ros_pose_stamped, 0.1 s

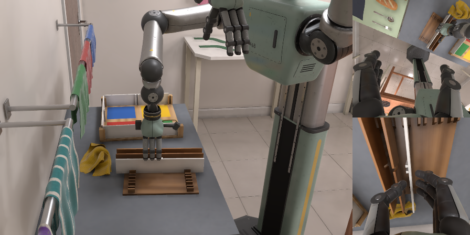R 532 -53 89, 1 0 -100, 40 92 1, 18, tips 0 -19 145, 23 17 146, 0 17 146, -23 17 147. L 444 197 551, 0 0 -100, 0 -100 0, 126, tips 0 76 145, 23 -74 147, 0 -74 147, -23 -74 147. Base. Camera 993 1001 800, -42 -79 -44, -89 45 3
right_pose: {position: {x: 0.5319, y: -0.0533, z: 0.0891}, orientation: {x: 0.202, y: 0.979, z: 0.003, w: 0.002}}
right_gripper: {position: 0.0183}
right_thumb: {thumb_x: 0.0000, thumb_y: -0.0190, thumb_z: 0.1450}
right_index: {index_x: 0.0230, index_y: 0.0170, index_z: 0.1464}
right_middle: {middle_x: 0.0000, middle_y: 0.0170, middle_z: 0.1464}
right_ring: {ring_x: -0.0230, ring_y: 0.0174, ring_z: 0.1469}
left_pose: {position: {x: 0.4443, y: 0.1970, z: 0.5513}, orientation: {x: 1.000, y: 0.000, z: -0.001, w: 0.000}}
left_gripper: {position: 0.1261}
left_thumb: {thumb_x: 0.0000, thumb_y: 0.0757, thumb_z: 0.1449}
left_index: {index_x: 0.0230, index_y: -0.0740, index_z: 0.1466}
left_middle: {middle_x: 0.0000, middle_y: -0.0740, middle_z: 0.1466}
left_ring: {ring_x: -0.0230, ring_y: -0.0740, ring_z: 0.1466}
base: {forward: 0.0000, left: 0.0000, turn_left: 0.000}

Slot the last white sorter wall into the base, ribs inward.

right_pose: {position: {x: 0.5323, y: -0.0536, z: 0.0852}, orientation: {x: 0.201, y: 0.980, z: 0.002, w: 0.002}}
right_gripper: {position: 0.0189}
right_thumb: {thumb_x: 0.0000, thumb_y: -0.0189, thumb_z: 0.1450}
right_index: {index_x: 0.0230, index_y: 0.0177, index_z: 0.1463}
right_middle: {middle_x: 0.0000, middle_y: 0.0171, middle_z: 0.1465}
right_ring: {ring_x: -0.0230, ring_y: 0.0173, ring_z: 0.1470}
left_pose: {position: {x: 0.4444, y: 0.1971, z: 0.5512}, orientation: {x: 1.000, y: 0.000, z: -0.001, w: 0.000}}
